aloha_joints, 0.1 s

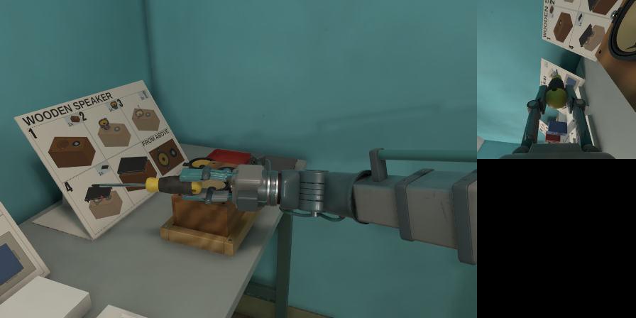R joints 31 73 54 54 106 -49 -36, 736 -215 167, 96 27 1, 7 -21 -98, 32. Torso joints 620. Base. Camera 438 286 466, 34 -85 -40, -93 -37 -1
[0.535, 1.274, 0.054, 0.054, 1.857, -0.858, -0.631, 0.33, 0.620, 0.000, 0.000, 0.000]

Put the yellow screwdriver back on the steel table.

[0.470, 1.186, 0.041, 0.041, 2.103, -0.717, -0.295, 0.24, 0.620, 0.000, 0.000, 0.000]
